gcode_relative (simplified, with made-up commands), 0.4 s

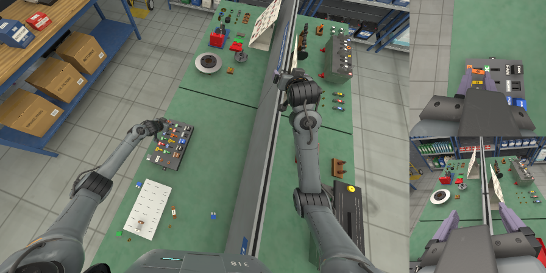R 684 -315 511, 85 -19 -49, -16 -98 9, 94. L 629 266 116, 56 -18 -81, -39 -92 -7, 28. Base. Camera 216 3 973, 36 2 -93, 6 -100 0

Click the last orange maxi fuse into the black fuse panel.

T2 G91 G1 X10.0 Y-4.9 Z-25.0 A-2.9 B1.0 C6.3 S0.0
